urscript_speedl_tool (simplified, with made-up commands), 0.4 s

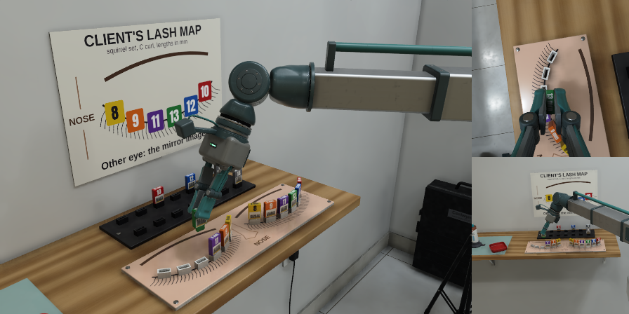R -64 355 649, -38 87 -32, -64 0 77, 8. Camera 461, 0 37 93, 100 1 0

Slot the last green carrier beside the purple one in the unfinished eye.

speedl(in_tool([-0.021, -0.013, 0.057, 0.00, 0.00, 0.00]), a=5)
rq_move(255)
